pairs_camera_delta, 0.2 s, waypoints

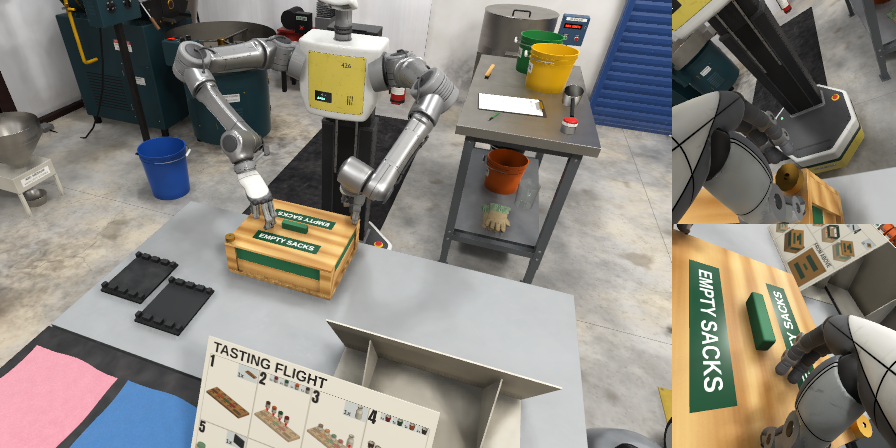R -217 -17 1332, -2 81 59, 53 51 -68, 55, tips 13 15 134, 26 86 135, 7 86 135, -11 43 71. L 58 -29 1354, -2 80 60, 2 60 -80, 43, tips 14 -21 134, 26 -80 136, 7 -81 135, -11 -44 72. Base. Camera 918, 2 -80 -60

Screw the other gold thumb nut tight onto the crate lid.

R: position x=-1 y=+1 z=+0 rotation rx=-0.3 ry=+0.1 rz=+0.0 grip=+1 thumb thumb_x=+0 thumb_y=+0 thumb_z=+0 index index_x=+0 index_y=+0 index_z=+0 middle middle_x=+0 middle_y=+0 middle_z=+0 ring ring_x=+0 ring_y=+0 ring_z=+0 | L: position x=+0 y=+0 z=+0 rotation rx=+0.1 ry=-14.8 rz=-10.7 grip=+1 thumb thumb_x=+0 thumb_y=+0 thumb_z=+0 index index_x=+0 index_y=+0 index_z=+0 middle middle_x=+0 middle_y=+0 middle_z=+0 ring ring_x=+0 ring_y=+0 ring_z=+0 | base forward=+0 left=+0 turn_left=+0.0
